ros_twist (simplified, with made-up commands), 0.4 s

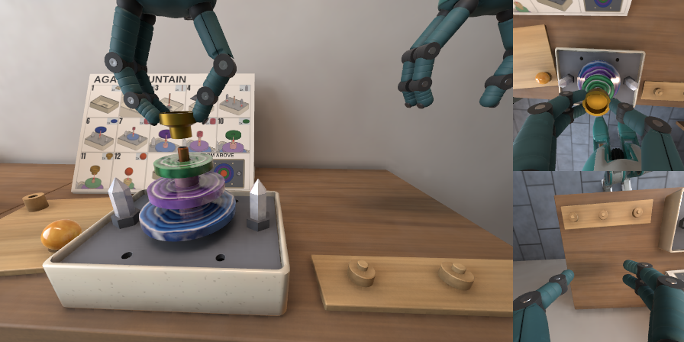R 425 -306 213, 1 0 -100, 20 98 0, 70, tips 0 -44 146, 12 43 146, -12 43 147. L 428 35 197, 1 2 -100, -20 -98 -2, 29, tips 0 22 144, 12 -24 146, -12 -24 146. Base. Head -9 21. Camera 195 -14 209, 93 -14 -35, -15 -99 0

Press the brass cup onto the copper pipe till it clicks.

right_twist: {linear: {x: -0.001, y: -0.005, z: 0.001}, angular: {x: 0.00, y: 0.00, z: 0.00}}
right_gripper: {position: 0.071}
right_thumb: {thumb_x: 0.000, thumb_y: 0.000, thumb_z: 0.000}
right_index: {index_x: 0.000, index_y: 0.000, index_z: 0.000}
right_middle: {middle_x: 0.000, middle_y: 0.000, middle_z: 0.000}
left_twist: {linear: {x: 0.000, y: 0.000, z: -0.001}, angular: {x: 0.00, y: 0.00, z: 0.00}}
left_gripper: {position: 0.014}
left_thumb: {thumb_x: 0.000, thumb_y: 0.003, thumb_z: 0.003}
left_index: {index_x: 0.000, index_y: 0.000, index_z: 0.000}
left_middle: {middle_x: 0.000, middle_y: 0.000, middle_z: 0.000}
cmd_vel: {linear: {x: 0.000, y: 0.000}, angular: {z: 0.000}}
head: {pan: 0.00, tilt: 0.00}
